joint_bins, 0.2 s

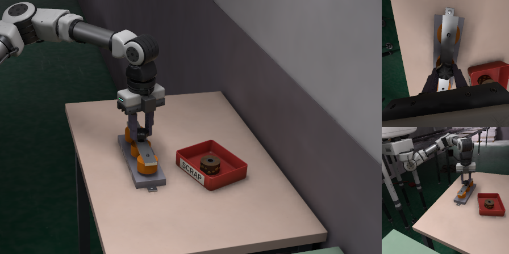R joints -51 111 85 104 69 89 -159, 721 -30 90, 1 -1 -100, 96 27 1, 33. Torso joints 541. Camera 330 -1386 882, 32 82 -48, 94 -33 5

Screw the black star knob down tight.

129 120 122 128 134 135 180 0 128
